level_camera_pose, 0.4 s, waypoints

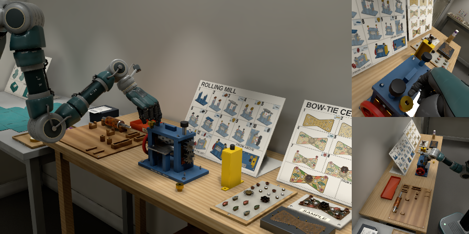R -92 485 1516, 10 98 17, 88 -1 -48, 22, tips 15 21 124, 15 73 125, 6 43 74, -10 41 66, -22 39 59. Base. Camera 648, 0 29 96, 100 0 0
R477621629510598517588499452022t500500500i500500500m500500500r500500500l500500500 B500500500

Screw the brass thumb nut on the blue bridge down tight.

R477621629505598519598499480022m500500499
